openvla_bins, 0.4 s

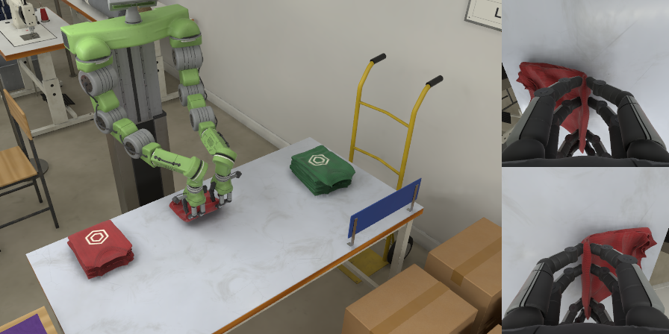R -229 184 1950, -12 70 70, -56 -63 54, 2, tips 19 -7 147, 18 12 147, -18 11 147, -18 -8 146. L -128 143 2006, -12 70 70, 56 63 -53, 2, tips 18 6 147, 18 -11 147, -18 -11 147, -18 9 147. Base. Camera 1322, -1 -82 -57

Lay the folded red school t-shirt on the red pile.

136 101 95 94 141 110 0 128 128 128 128 128 128 128 128 129 128 128 128 137 102 94 94 143 108 0 128 128 128 128 128 128 128 128 128 128 128 128 128 128 128
